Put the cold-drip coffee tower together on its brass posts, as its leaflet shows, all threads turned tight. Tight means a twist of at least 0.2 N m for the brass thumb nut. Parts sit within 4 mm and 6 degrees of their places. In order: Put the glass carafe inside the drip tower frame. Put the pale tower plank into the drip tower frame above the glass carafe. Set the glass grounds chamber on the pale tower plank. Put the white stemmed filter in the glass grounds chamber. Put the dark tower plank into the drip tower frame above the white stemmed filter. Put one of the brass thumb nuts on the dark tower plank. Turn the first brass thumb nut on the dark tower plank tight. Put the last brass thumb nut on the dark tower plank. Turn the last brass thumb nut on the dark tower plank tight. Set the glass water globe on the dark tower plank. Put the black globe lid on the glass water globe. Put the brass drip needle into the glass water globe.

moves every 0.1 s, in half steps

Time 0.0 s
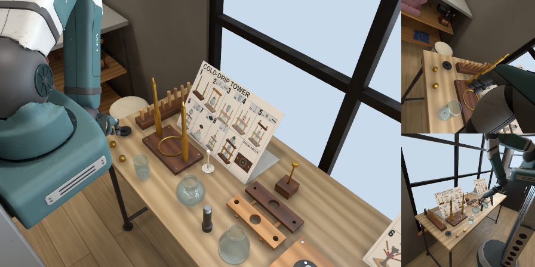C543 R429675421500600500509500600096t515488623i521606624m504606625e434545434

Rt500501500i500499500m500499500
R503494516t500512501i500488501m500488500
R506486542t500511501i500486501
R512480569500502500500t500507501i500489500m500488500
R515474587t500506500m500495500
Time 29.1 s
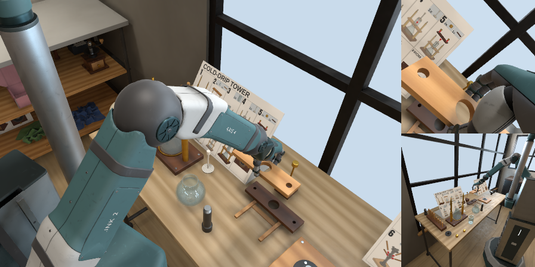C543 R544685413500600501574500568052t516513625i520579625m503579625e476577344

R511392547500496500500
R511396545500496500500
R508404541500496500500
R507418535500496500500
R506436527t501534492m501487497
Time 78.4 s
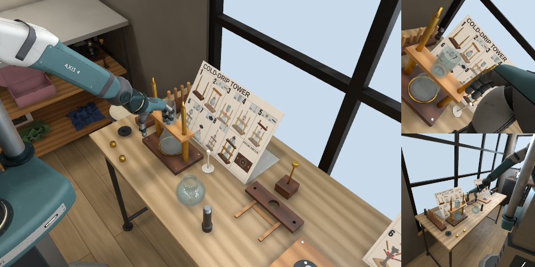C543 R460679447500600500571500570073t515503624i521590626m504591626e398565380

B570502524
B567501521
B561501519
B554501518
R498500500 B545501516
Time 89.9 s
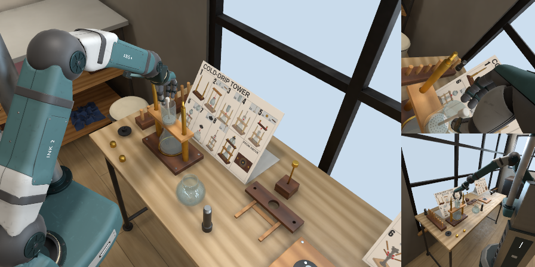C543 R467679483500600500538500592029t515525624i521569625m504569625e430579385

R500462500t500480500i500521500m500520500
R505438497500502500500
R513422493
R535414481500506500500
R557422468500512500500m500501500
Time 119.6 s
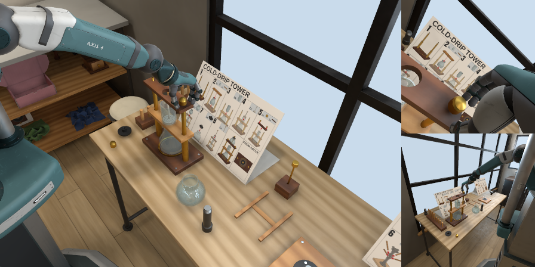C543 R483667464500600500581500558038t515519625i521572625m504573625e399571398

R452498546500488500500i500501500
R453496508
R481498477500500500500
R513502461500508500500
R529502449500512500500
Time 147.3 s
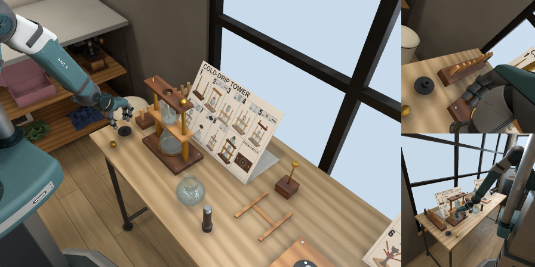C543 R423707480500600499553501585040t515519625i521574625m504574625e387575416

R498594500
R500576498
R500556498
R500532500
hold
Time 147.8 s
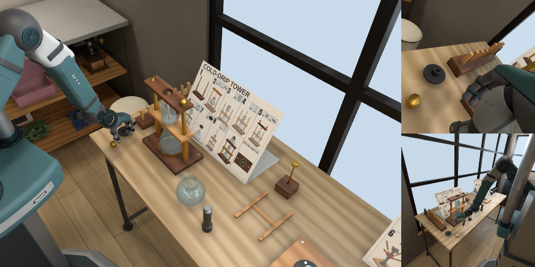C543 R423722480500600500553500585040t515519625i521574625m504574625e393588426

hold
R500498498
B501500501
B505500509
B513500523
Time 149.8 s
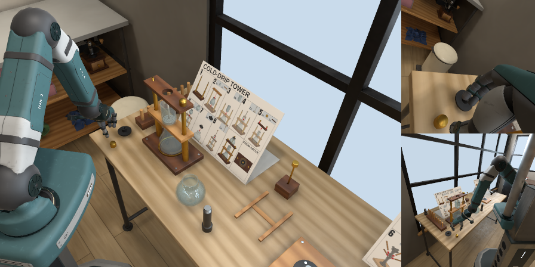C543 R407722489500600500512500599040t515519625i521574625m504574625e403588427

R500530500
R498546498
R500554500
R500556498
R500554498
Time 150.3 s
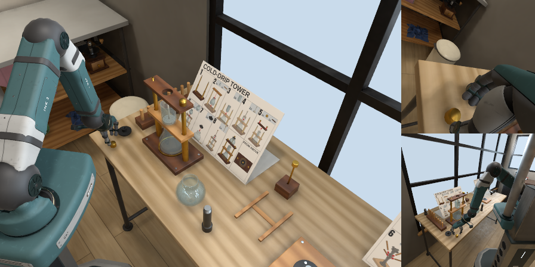C543 R407735488500600500512500599040t515519625i521574625m504574625e404597434

R498544500
R498534500
R500520500
hold
hold
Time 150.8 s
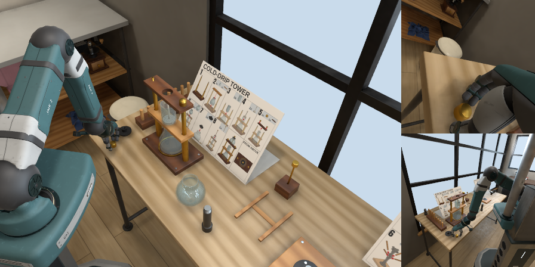C543 R407741489500600500512500599040t515519625i521574625m504574625e404603437

hold
Rt500506499i500496500m500496500
hold
Rt500505500m500496501
Rt500503500i500496500m500496500
Rt500503500m500495500
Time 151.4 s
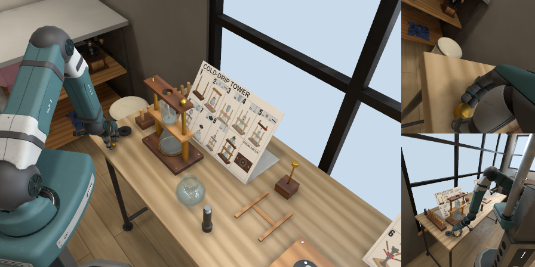C543 R407741489500600500512500599028t515525624i521569625m505568625e404603437

Rt500504500i500496500m500495500
Ri500497500m500495500
Rt500504500i500496500m500495500
Rt500499500m500497500
Ri500496501m499500500
Rt500503499i499500500m500498499
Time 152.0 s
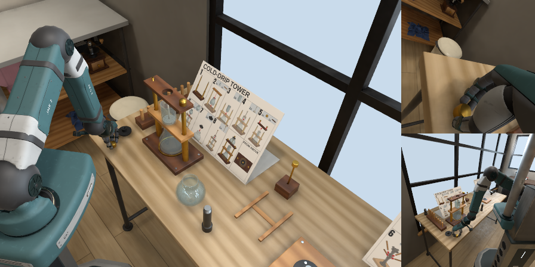C543 R407741489500600500512500599022t515527624i521564625m504563626e404603437

Rt501508498i500499499
Rt501510498i500498499m500497499
Rt500508499i500497499
R500490500
R500472500t500506499i500496499
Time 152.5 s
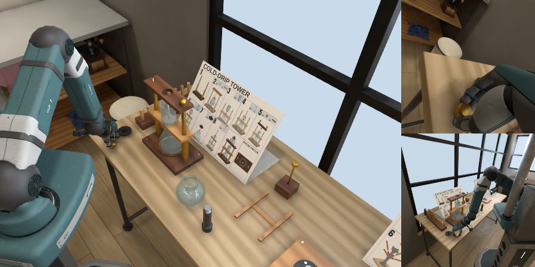C543 R407741489500600500512500599019t515530624i521564625m504563626e404603437

R500450500
R500432500
R504416501t500507498m500496499
R509400502500502500500t500508497i499495498m500496498
R515392505500504500500t500509497i499494498
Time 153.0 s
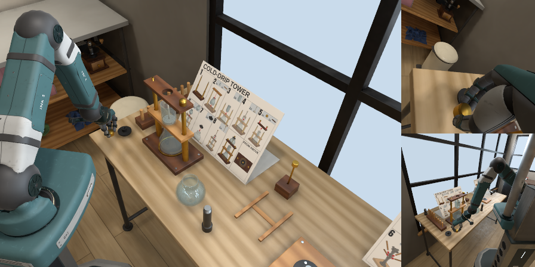C543 R408722489500600500513500599019t515530624i521564625m504563626e404588428

R522390508500504500500m501496498
R531394512500506500500
R538396515498508500500
R544398516498508500500
R551400518500510500500
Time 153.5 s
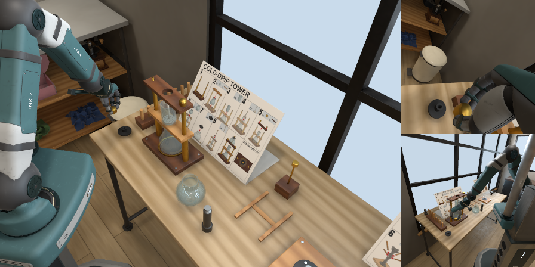C543 R414698491500600500518500598019t515530624i521564625m504562625e404572411

R556404517500510500500
R561408518500512500500
R564408516500512500500
R564408514500512500500
R566408511500512500500
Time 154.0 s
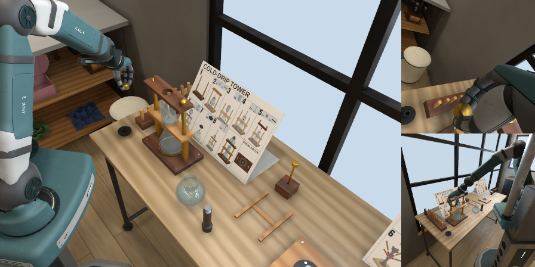C543 R429674496500600500527500596019t515530624i521564625m504562625e406565400

R566408511500510500500
R565412509500510498500
R560420506500510500500
R556436505500510500500
R550454504500508500500
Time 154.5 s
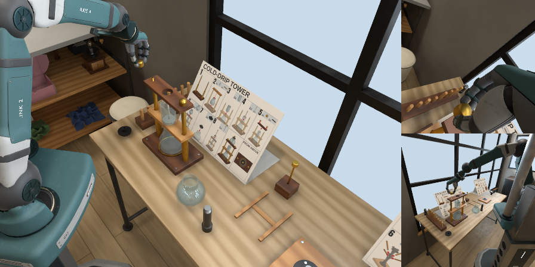C543 R445650498500600500537500593019t515530624i521564625m504562625e408563395

R543476502500506500500
R533498500500504500500
R522518500500504500500
R516538501
R512548500
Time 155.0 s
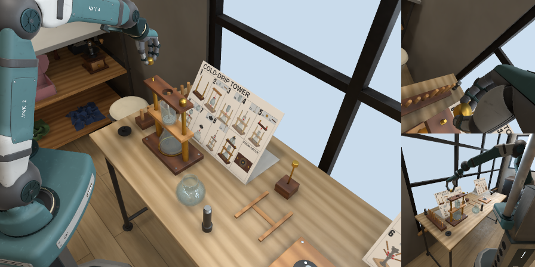C543 R453650499500600500541500591019t515530624i521564625m504562625e411565397

R506546499
R502532500
R500518500
R500508498
R500502498
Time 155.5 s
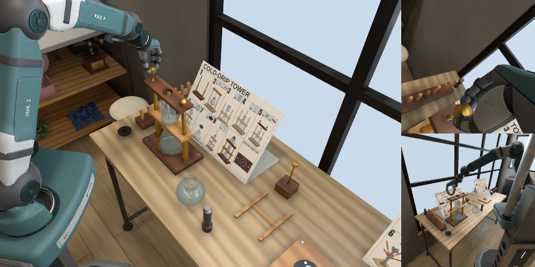C543 R454659499500600500541500591019t515530624i521564625m504562625e413567400

hold
hold
R500508500
R500516500
R500524500
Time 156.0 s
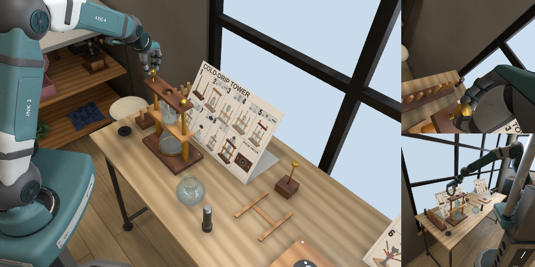C543 R454661499500600500541500591019t515530624i521564625m504562625e413567400

R500524500
R500522500
R500518500
R500514500
R500512500
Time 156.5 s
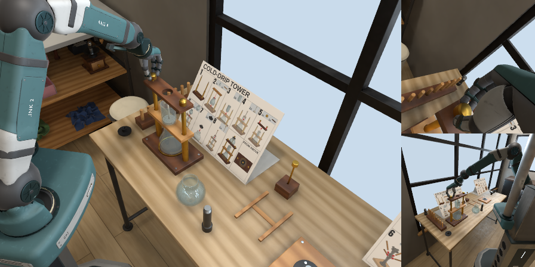C543 R454666499500600500541500591019t515529624i521564625m504562625e414568402

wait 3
R500502500t500507498i500497499m500498499
Rt500502500i500499500m500499500
Rt500499500i500501500m500501500
R502502500500500500500t500497500i500503500m500503500
Rt500495500i500505500m500505500
Rt500491500i500509500m500511500
Rt500494500
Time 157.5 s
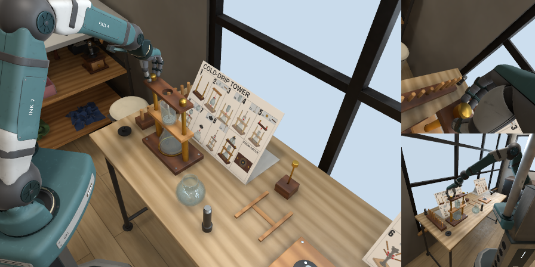C543 R454667499500600500541500591030t515523624i521569625m504568625e414569403

hold
hold
hold
R496500501
R476498505500496500500
R458498506500492500500
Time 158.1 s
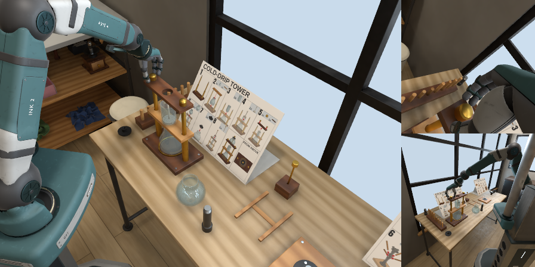C543 R452667500500600500541500591039t515520624i521574625m504574625e414568403

R462498491
R483500475
R516500468500506500500
R541500471500510500500
R554500467500512500500m499493499
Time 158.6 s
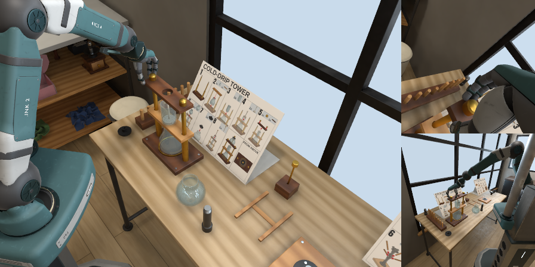C543 R451667496500600500541500591043t515520624i521575625m505581626e412566399

R550500465500512500500m499490499
R534500495498506500500i499492500
R509500535498498500500i499490500m500499500
R467502551500490500500i500497500m500502500
R436502535500486500500
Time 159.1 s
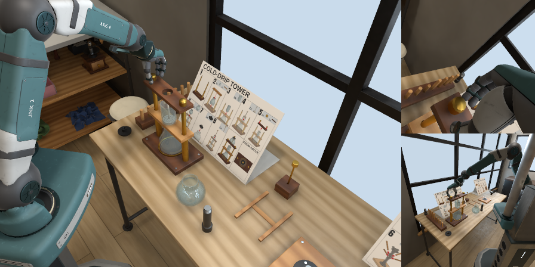C543 R455667499500600500542500591038t515520624i521572625m504573625e414568402

R443498499i500502500
R473498475
R514500471500506500500i500501500
R541502471500510500500
R552500465500512500500m499493499
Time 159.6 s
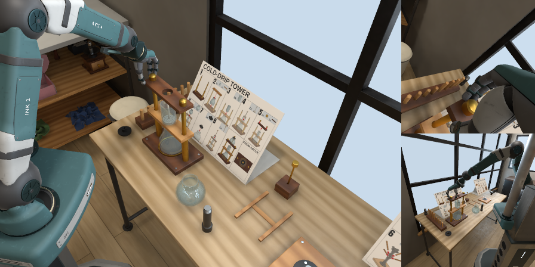C543 R451667496500600500541500591043t515520624i521575625m505581626e412566400

R548500466500512500500m499491499
R534500497498506500500i498491499
R509500535498498500500i499490499m500499500
R467502549500490500500i500497500m500501500
R436502535500486500500m500502500
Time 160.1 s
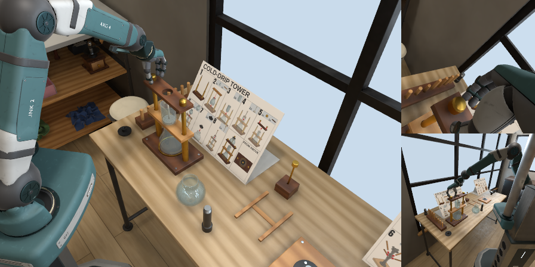C543 R455667498500600500542500591038t515520624i521572625m504573625e414568402

R443498499i500501500
R473498475i500501500
R514500471500504500500
R541502471500510500500
R553500467500512500500m500493499
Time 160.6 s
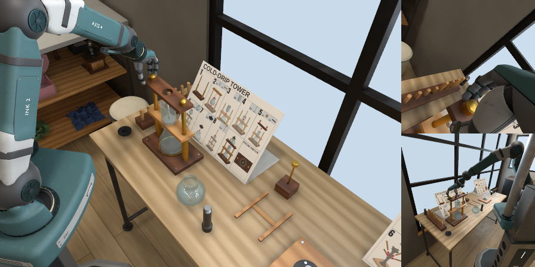C543 R451667496500600500541500591043t515520624i521575625m504581626e412566400

R548500466500512500500m500491498
R534500495498506500500i499492499
R509500535498498500500i499490499m500499500
R467502551500490500500i500497500m500501501
R436502535500486500500
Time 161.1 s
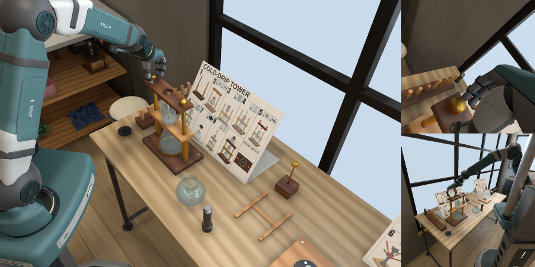C543 R455667499500600500542501591038t515520624i521572625m504573625e414568402

R443498499i500501500m500501500
R473498475i500501500
R514500469502504500500
R541502471500510500500
R553500467500512500500m499493499
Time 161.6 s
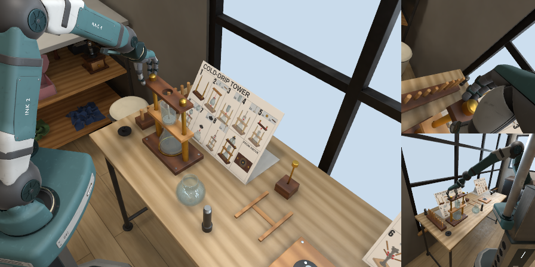C543 R451667496500600501541499591043t515520624i522575625m505581626e412566399

R550500465498512500500m499490498
R534500495498506500500i498492499
R509500535500498500500i499490499m500499500
R467502551500490500500i500497500m500502501
R436502535500486500500i500500501
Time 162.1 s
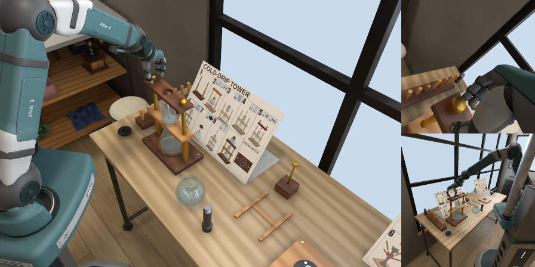C543 R457667497500600500543500590038t515520624i521572625m504572625e414568402

R443498499
R473496475i500501500
R514500469500504500500
R538502474498510500500
R535500481m500493498
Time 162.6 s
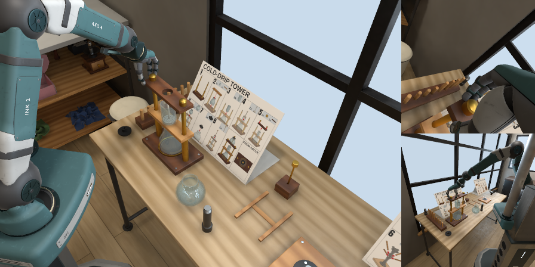C543 R450667496500600500540500592043t515520624i521574625m505581627e412566400

R520500486m500490498
R508500490500502500500i499494499m500492498
Ri499492499m500493498
Ri499490499
Ri498489499m500495499
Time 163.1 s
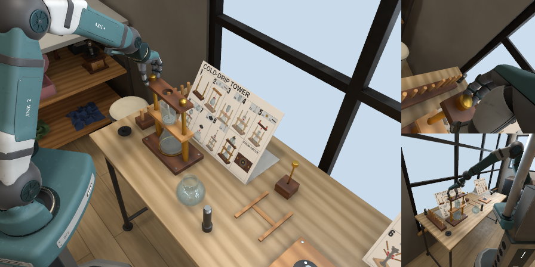C543 R453667495500600500542500591042t515520624i522580626m504574625e413567399

Ri498488499
Ri498487498
Ri499486498
Ri499485498
Ri499484498
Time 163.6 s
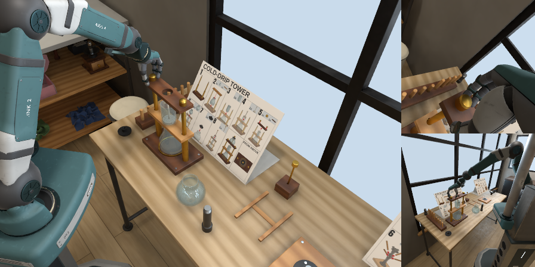C543 R453667495500600500542500591041t515520624i521579626m504572625e413567399

R511500482500504500500i499483497m501498499
R526500468500508500500i499483497m501499500
R528500486498506500500i499482497m500501501
R513500526498500500500i500483497m500503501
R478500551500492500500
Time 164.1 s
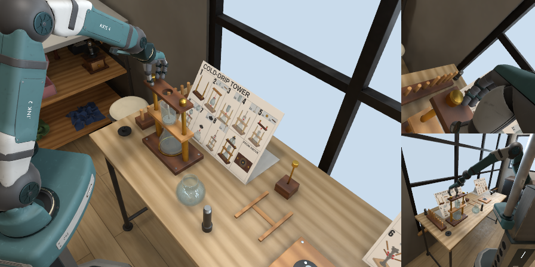C543 R458667496500600500545500589032t515520624i520561623m504572625e415567400

R438502545500486500500i501501500m500502500
R429500512500486500500i501502500
R455498480i501505501
R504498469500502500500i501509502
R537500472500508500500i500509502
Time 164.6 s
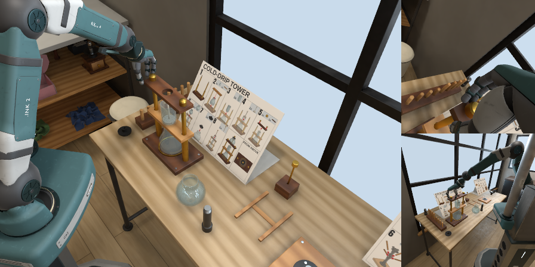C543 R449667496500600500539500592040t515520624i521569625m505580626e411567400

R551502469500512500500i500506501m499495499
R551502461500512502500m499491498
R542500483m499492498
R521500524498502500500i499490499m500498500
R479500549500492500500i499493499m500501500
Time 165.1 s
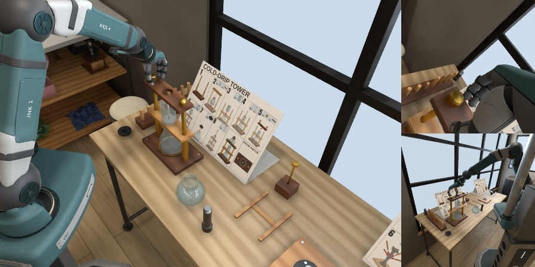C543 R457667496500600500544500590038t515520624i521573625m504572625e415567400

R440502545500486500500i500499500m500502501
R437498511500488500500
R461498479
R502500469500502500500
R535502473500508500500
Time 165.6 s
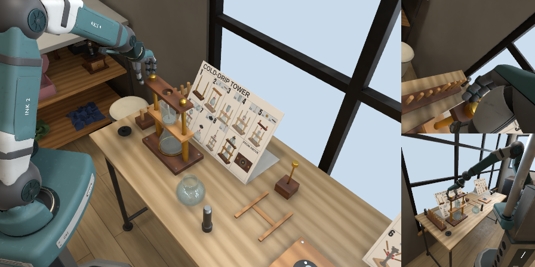C543 R448667497500600500539500592042t515520624i521573625m504579626e412567400

R551502467500512500500
R553500461500514502500m500491498
R540500484m500492498
R520500527498500500500i498489499m500498499
R482500551500492500500m500501500
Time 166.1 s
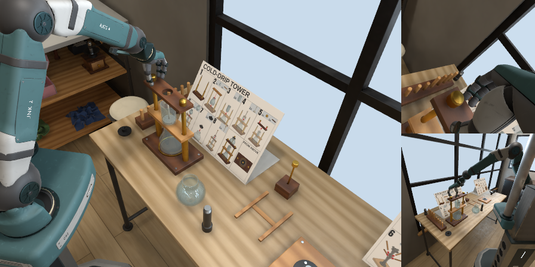C543 R457667496500600500544500590038t515520624i521573625m504572625e415567400

R441502542500486500500i500499500
R436498509500488500500i501501500
R461498479
R502500471500502500500i500501500
R535502473500508500500m500499500
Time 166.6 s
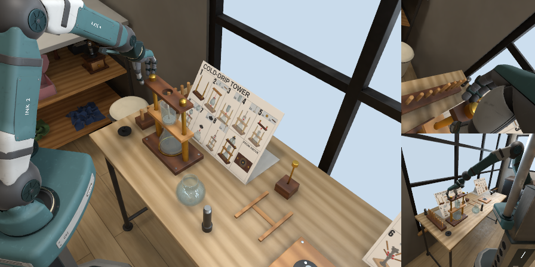C543 R449667497500600500539500592042t515520624i521573625m505580626e412567400

R551502467500512500500m499495499
R551500461500514500500m499491499
R538500484m500492499
R520500527498500500500i499490499m500498500
R481500549498492500500i500493499m500501500
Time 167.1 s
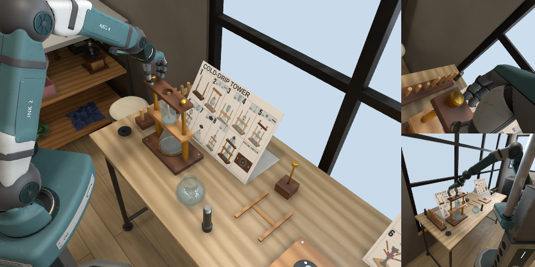C543 R457667495500600500545500590038t515520624i521574625m504571625e415567400

R441502542500486500500i500499500
R437500511502488500500m500502500
R461498479
R502500469500504500500i500501500
R535500473500510500500m500499500
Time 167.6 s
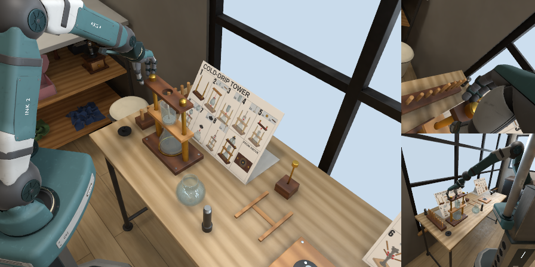C543 R449667496500600500539500592042t515520624i521573625m505581626e412567400

R551500469500512500500m500494499
R553500461498512500500m499491498
R540500484m500492499
R520500527500502500500i499490499m500498500
R479502549500492500500i499494500m500501501
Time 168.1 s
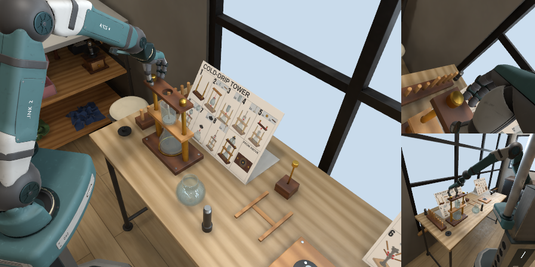C543 R457667496500600500544500590038t515520624i521573625m504572625e415567400

R439504543500486500500i500499500
R437498511500488500500
R462496481m500501500
R487500476i500501500
R495502487
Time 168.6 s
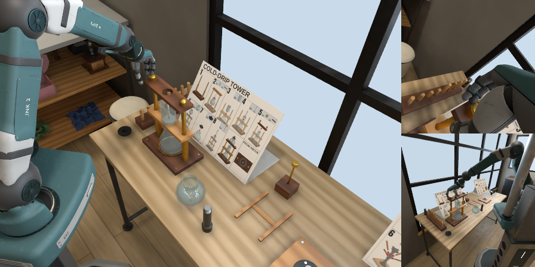C543 R447667497500600500538500592041t515520624i521573625m504578626e411567400

Rm500496499
Rm500494498
hold
R518500490500504500500m499494498
R543498481500510500500m499494499
R557498470500512500500m498492499
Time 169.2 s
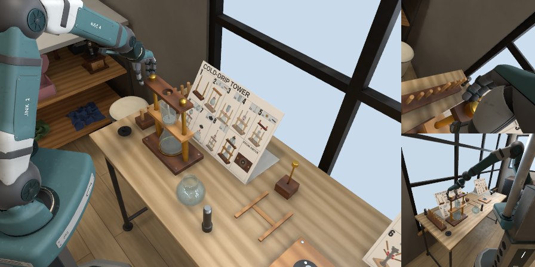C543 R449667496500600500540500592042t515520624i521573625m505581626e412567400

R557500460500514500500m498488498
R540500484500508500500m500490498
R521500524500502500500i499490499m501500500
R483500548500492500500i500493500m501504501
R441502542498486500500i500499500
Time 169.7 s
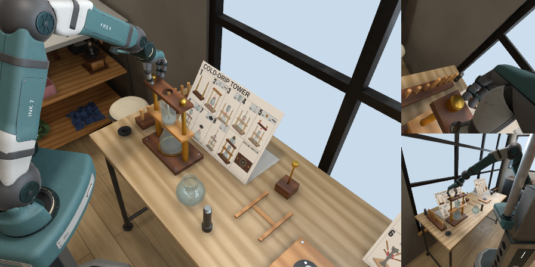C543 R456667498500600500543500590037t515520624i521572625m504571625e415568402

R437498511500488500500
R461498479i500502500m500501500
R502500469500502500500
R535502471500508500500
R551502467500512500500
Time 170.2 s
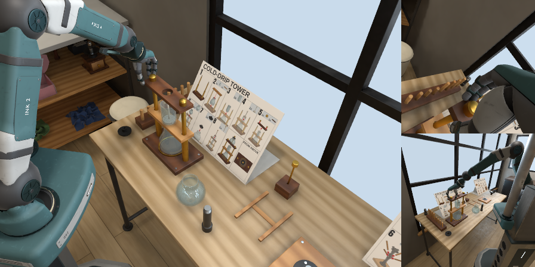C543 R450667496500600500540500592043t515520624i521574625m505581626e412567400

R553500461500514502500m499491498
R540500486i499493500m499492499
R520500527498500500500i499489499m500498500
R481500549500492500500m500501500
R441502542500486500500i500499499m500502500
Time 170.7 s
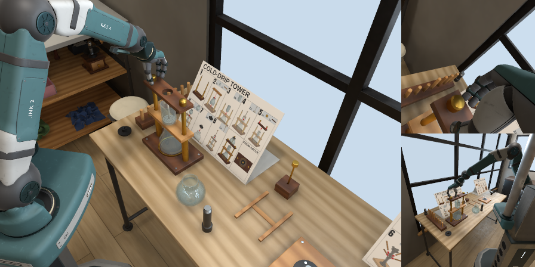C543 R457667496500600500544500590038t515520624i521573625m504572625e415568402

R437498511500488500500i500502500
R461498479
R502500469500502500500
R535500471500508500500m500499500
R551502467500512500500m500494499
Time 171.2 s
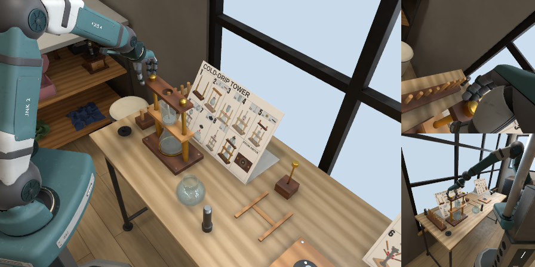C543 R450667496500600500540500592043t515520624i521574625m505581626e412567400

R554500463500514500500m500491498
R540500486i498493500m500492499
R520500527500502500500i498489499m500498500
R481502549500492500500m500501501
R445502542498486500500i500499500
